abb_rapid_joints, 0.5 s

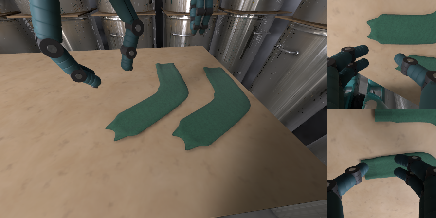R joints 116 88 -124 98 -70 65 58, 437 -430 951, 0 0 -100, -81 59 0, 39, tips 0 -29 146, 12 27 147, -12 27 147. L joints 118 19 -95 94 -71 67 2, 350 -108 954, 0 -1 -100, -1 -100 1, 39, tips 0 28 146, 12 -27 146, -12 -27 147. Torso joints 479. Base. Head -42 45. Camera 169 -54 1036, 53 -47 -71, -67 -74 0
T_ROB_R: MoveAbsJ [115.7,87.9,-123.9,98.2,-70.1,64.6,57.9], vmax, fine, tool0;
T_ROB_R: g_MoveTo 38.8;
T_ROB_R: Set_thumb [0.0,-28.7,145.5];
T_ROB_R: Set_index [11.5,27.3,146.8];
T_ROB_R: Set_middle [-11.5,27.2,147.0];
T_ROB_L: MoveAbsJ [118.5,19.5,-95.4,94.0,-71.2,67.0,1.8], vmax, fine, tool0;
T_ROB_L: g_MoveTo 38.6;
T_ROB_L: Set_thumb [0.0,28.5,145.7];
T_ROB_L: Set_index [11.5,-27.2,146.3];
T_ROB_L: Set_middle [-11.5,-27.2,147.0];
Set_torso [479.3];
Set_base [0.0,0.0,0.0];
Set_head [-41.9,45.0];

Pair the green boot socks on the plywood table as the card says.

T_ROB_R: MoveAbsJ [111.2,95.0,-122.2,102.6,-74.6,63.4,57.6], vmax, fine, tool0;
T_ROB_R: g_MoveTo 38.3;
T_ROB_R: Set_thumb [0.0,-28.5,145.5];
T_ROB_R: Set_index [11.5,26.9,146.8];
T_ROB_R: Set_middle [-11.5,26.8,146.9];
T_ROB_L: MoveAbsJ [119.3,10.7,-94.7,92.1,-72.4,65.4,6.9], vmax, fine, tool0;
T_ROB_L: g_MoveTo 38.4;
T_ROB_L: Set_thumb [0.0,28.5,145.3];
T_ROB_L: Set_index [11.5,-26.9,146.3];
T_ROB_L: Set_middle [-11.5,-27.1,147.0];
Set_head [-41.7,45.0];
